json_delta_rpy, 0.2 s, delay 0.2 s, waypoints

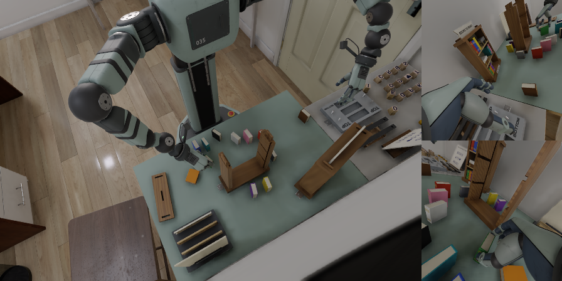R 393 -180 44, -13 41 -90, 95 31 0, 23, tips 13 14 104, 12 63 105, 5 37 58, -8 34 52. L 440 364 140, -17 -25 -95, -82 58 -1, 75, tips 13 5 105, 20 -83 105, 5 -84 105, -8 -34 55. Base. Camera 744 -269 891, -44 14 -89, 47 88 -9

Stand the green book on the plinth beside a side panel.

{"right": {"position": {"x": 5.9, "y": 29.8, "z": 25.2}, "grip": 0.11, "thumb": {"thumb_x": 0.9, "thumb_y": 13.9, "thumb_z": -2.1}, "index": {"index_x": 1.6, "index_y": -13.7, "index_z": -2.8}, "middle": {"middle_x": 0.0, "middle_y": 0.0, "middle_z": -3.6}, "ring": {"ring_x": 0.0, "ring_y": 0.0, "ring_z": -2.6}}, "left": {"position": {"x": -0.5, "y": 0.4, "z": 0.9}, "rotation": {"roll": 0.1, "pitch": 0.1, "yaw": 0.1}, "grip": 0.95, "thumb": {"thumb_x": -0.1, "thumb_y": 0.0, "thumb_z": 0.0}, "index": {"index_x": -0.7, "index_y": 0.4, "index_z": -0.4}, "middle": {"middle_x": -0.8, "middle_y": -0.3, "middle_z": 0.4}, "ring": {"ring_x": 0.0, "ring_y": 0.2, "ring_z": -0.3}}, "base": {"forward": 0.1, "left": -1.0, "turn_left": 0.0}}
